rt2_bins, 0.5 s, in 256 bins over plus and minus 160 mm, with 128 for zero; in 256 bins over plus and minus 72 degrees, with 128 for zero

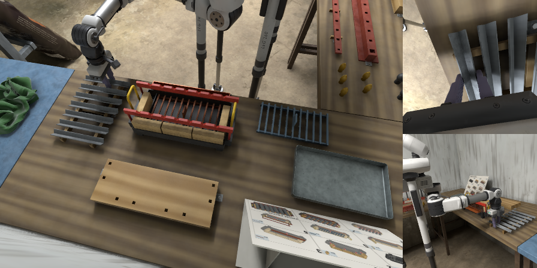R 580 -359 29, 1 -1 -100, 98 19 0, 27. Base. Camera 1013 267 770, -42 -22 -88, -41 91 -3

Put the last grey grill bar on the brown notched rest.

0 128 128 128 128 128 128 157 128 128 128
